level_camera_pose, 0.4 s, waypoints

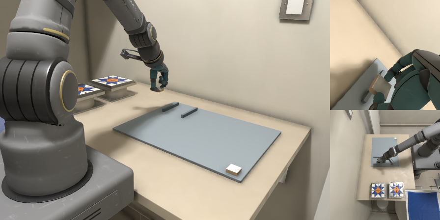R -11 262 851, 0 100 0, 56 0 83, 12, tips 14 22 91, 14 56 92, 5 38 53. Base. Camera 346, 1 36 93, 100 -3 0
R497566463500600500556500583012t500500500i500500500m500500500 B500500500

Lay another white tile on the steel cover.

R458564477500600500559500581000t500505498i501493497
